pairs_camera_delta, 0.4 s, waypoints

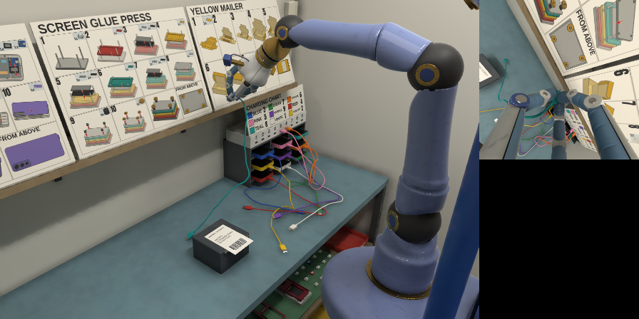R -20 -180 1088, -55 46 70, 23 -72 65, 5, tips 0 -14 146, 5 3 142, -10 6 146. Base. Camera 759, 0 -89 -45

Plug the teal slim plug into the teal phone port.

position x=+2 y=-92 z=-43 rotation rx=+3.3 ry=+7.9 rz=+7.6 grip=-5 thumb thumb_x=-1 thumb_y=+11 thumb_z=-6 index index_x=+0 index_y=+0 index_z=+0 middle middle_x=+9 middle_y=-13 middle_z=-8
